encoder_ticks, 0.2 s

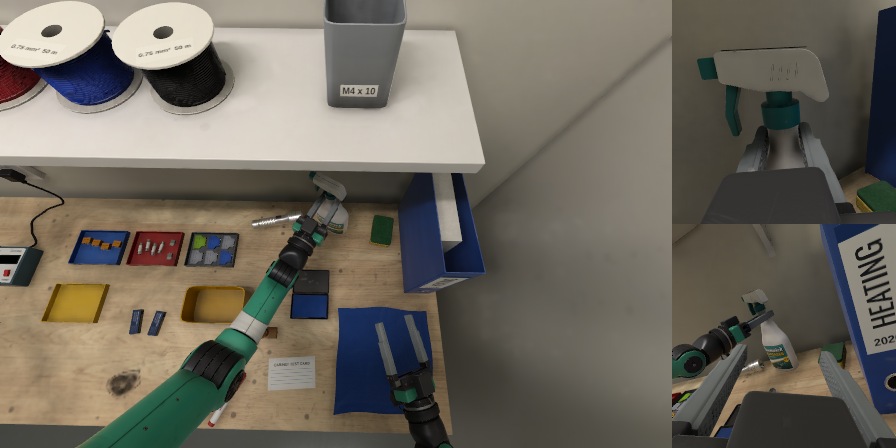R joints 20 -27 96 -75 55 92, 300 -106 189, 85 53 0, 47 -75 -47, 76. L joints -4 16 52 -16 23 15, 560 130 188, 98 -18 0, -18 -98 0, 30. Torso joints 494. Base. Camera 253 18 805, 35 12 -93, 32 -95 0
2281,1742,3139,1200,2678,3093,76,1997,2234,2634,1866,2309,2215,30,494,0,0,2048

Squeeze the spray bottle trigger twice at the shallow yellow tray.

2278,1742,3139,1202,2676,3093,76,2001,2204,2720,1775,2261,2306,0,494,0,0,2048
